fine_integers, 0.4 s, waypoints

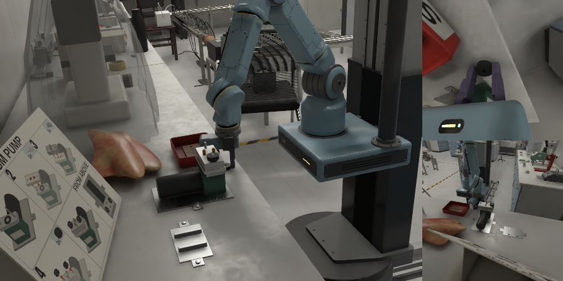R 459 225 18, -1 0 -100, -96 29 1, 28. Camera 754 1292 570, -21 -89 -40, -96 26 -8
45875,22455,1760,18683,-25173,-97,2791

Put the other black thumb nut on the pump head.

47211,23145,11844,22788,-21565,-60,0
